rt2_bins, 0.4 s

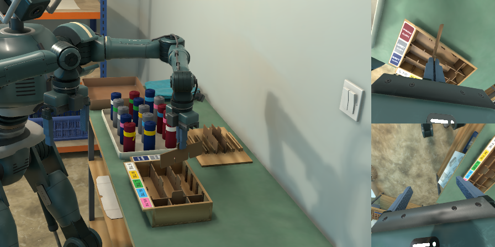R 389 -143 290, 0 0 -100, 0 100 0, 110. L 487 234 157, 1 6 -100, 95 -30 0, 2. Base. Camera 1395 -1069 921, -52 75 -40, 81 59 6

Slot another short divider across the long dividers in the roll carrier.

0 128 128 128 128 128 128 0 150 73 124 131 126 73 255 128 128 128
